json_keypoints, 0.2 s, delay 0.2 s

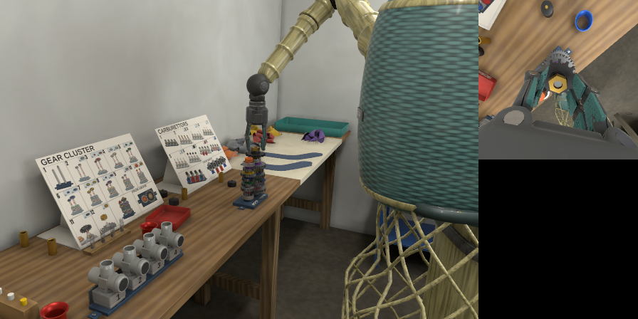R 479 -504 228, 1 0 -100, -99 -15 -1, 45. Base. Camera 421 992 601, 8 -96 -28, -100 -9 2
{"arm": {"points": [477.9, -504.9, 347.9, 511.1, -499.6, 228.2, 446.4, -509.2, 227.7]}, "base": [0.0, 0.0, 0.000]}

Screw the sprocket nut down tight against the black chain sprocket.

{"arm": {"points": [479.1, -504.5, 347.6, 507.0, -486.4, 227.8, 451.6, -521.3, 227.5]}}
